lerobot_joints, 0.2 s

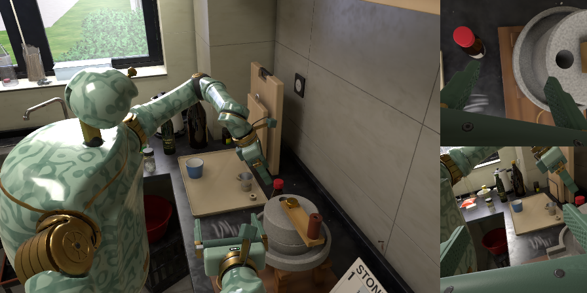R joints 40 48 -16 121 -70 78 -71, 387 -122 363, -15 99 -7, 99 15 -1, 110. L joints 117 49 -96 123 -133 98 46, 505 184 284, 46 -2 -89, 1 -100 2, 76. Torso joints 279. Base. Camera 400 -670 863, -3 87 -49, 100 2 -3
{"right_j1.pos": 40.5, "right_j2.pos": 47.6, "right_j3.pos": -16.0, "right_j4.pos": 121.0, "right_j5.pos": -69.6, "right_j6.pos": 78.5, "right_j7.pos": -70.8, "right_grip.pos": 100, "left_j1.pos": 117.2, "left_j2.pos": 48.5, "left_j3.pos": -95.7, "left_j4.pos": 122.8, "left_j5.pos": -132.6, "left_j6.pos": 98.1, "left_j7.pos": 46.4, "left_grip.pos": 70, "t1.pos": 278.6, "forward.pos": 0.0, "left.pos": 0.0, "turn_left.pos": 0.0}

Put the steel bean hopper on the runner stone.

{"right_j1.pos": 40.5, "right_j2.pos": 47.6, "right_j3.pos": -16.1, "right_j4.pos": 121.0, "right_j5.pos": -69.7, "right_j6.pos": 78.5, "right_j7.pos": -70.8, "right_grip.pos": 100, "left_j1.pos": 114.5, "left_j2.pos": 57.5, "left_j3.pos": -98.4, "left_j4.pos": 128.0, "left_j5.pos": -136.5, "left_j6.pos": 98.0, "left_j7.pos": 48.8, "left_grip.pos": 70, "t1.pos": 278.5, "forward.pos": 0.0, "left.pos": 0.0, "turn_left.pos": 0.0}
